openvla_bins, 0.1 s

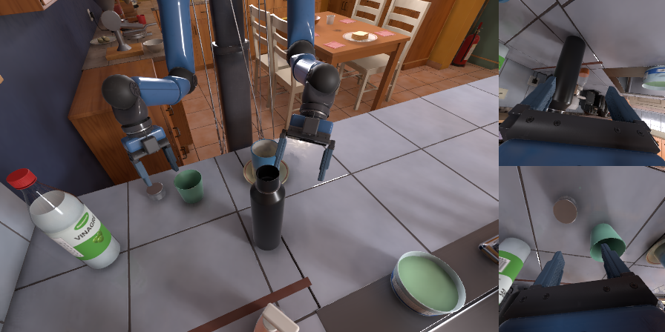R -242 20 631, 21 84 50, 73 -48 49, 70. L 116 9 540, -27 96 -5, 95 25 -20, 94. Camera 559, -5 -71 -70

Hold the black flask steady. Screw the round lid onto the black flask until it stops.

117 131 137 138 119 130 190 117 132 127 118 133 133 255
